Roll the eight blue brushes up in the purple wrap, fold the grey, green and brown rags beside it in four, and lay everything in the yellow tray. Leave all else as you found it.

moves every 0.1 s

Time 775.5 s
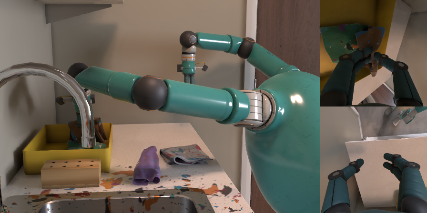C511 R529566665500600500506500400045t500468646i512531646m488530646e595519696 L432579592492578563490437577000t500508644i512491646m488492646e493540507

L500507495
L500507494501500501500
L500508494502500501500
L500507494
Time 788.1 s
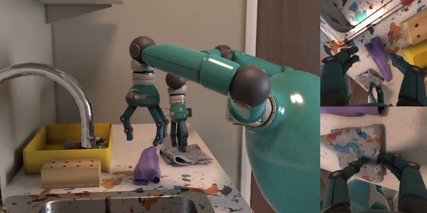C511 R516596576506597475478525594043t500470645i512531646m488531646e561525645 L489571509499600500412499547069t500544645i512457647m488457647e549531469

R500500499498500499500t500508498i500493499m500493499
R500500499498500499500t500513497i500489498m500489498
R500500499498500500500t500512497i500490498m500490498
R500500500497500500500t500509498i500492499m500492499
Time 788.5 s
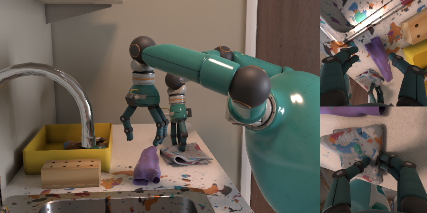C511 R516596576507596472478529593021t500482642i512520645m488520645e560526646 L489571509499600500412499547069t500544645i512457647m488457647e549531469

R500500500497500499500i500495499m500495499
R500500500498500499500t500501500i500497500m500497500
R500500500498500500500t500499502i500499501m500499501
R500500500498500500500t500498502i500501501m500501501
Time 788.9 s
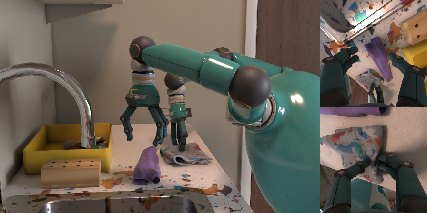C511 R516596576507595469478532592016t500484643i512517645m488517645e560528648 L489571509499600500412499547069t500544645i512457647m488457647e549531469

R500500500498500499500t500495503i500503502m500504502
R500501499498500499500t500500501i500500501m500500501
R500501499498500500500t500504499i500497499m500497499
R501501499497500500500t500508497i500493498m500493498
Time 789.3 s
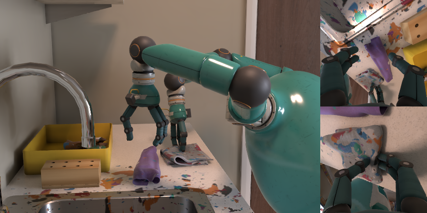C511 R516596575508594466478535591016t500484644i512517646m488517645e560529650 L489571509499600500412499547069t500544645i512457647m488457647e549531469

R501500500497500499500t500508497i500493498m500493498
R500500500498500499500t500508497i500493498m500493498
R499501499498500499500t500507498i500494499m500494499
R500501499498500499500t500507498
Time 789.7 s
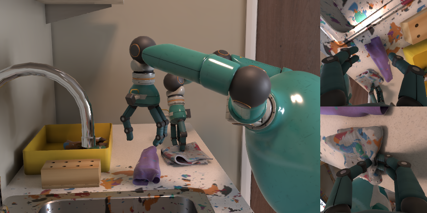C511 R516597575509592462479539590007t500488643i512512645m488512645e560531651 L489571509499600500412499547069t500544645i512457647m488457647e549531469

R500501500498500500500i500495499m500495499
hold
R500500500t500505498i500496499m500496499
Rt500504499i500498500m500498500
Rt500507498i500495499m500495499
Rt500509497i500494498m500493498
Ri500493498
